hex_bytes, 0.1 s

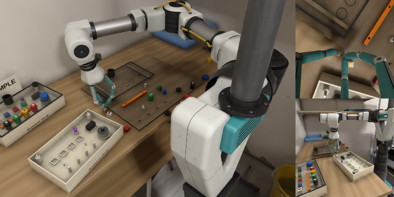R -166 657 765, 16 97 19, 77 0 -64, 15, tips 0 -28 200, 6 4 199, -6 3 199. Base. Camera 711, 0 64 77, 100 0 0

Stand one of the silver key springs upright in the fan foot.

7FE7FA81E7F17FB822EA5800800800800800800800800800800800800
